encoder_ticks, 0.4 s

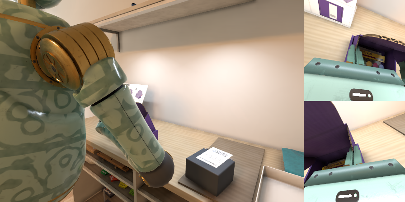R joints 33 20 -74 115 -10 -108 117, 475 -68 110, 95 -11 -28, -14 -99 -7, 2. L joints 72 39 -93 129 48 -109 131, 483 127 126, 74 0 -68, 4 -100 5, 2. Torso joints 285. Base. Camera -89 -533 394, 78 58 -21, 59 -80 -1
2424,2281,1207,3361,1935,819,3376,2,2865,2491,991,3517,2594,810,3534,2,285,0,0,2048

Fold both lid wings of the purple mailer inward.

2437,2312,1125,3311,1804,862,3447,0,2823,2504,924,3527,2404,824,3551,0,284,0,0,2048
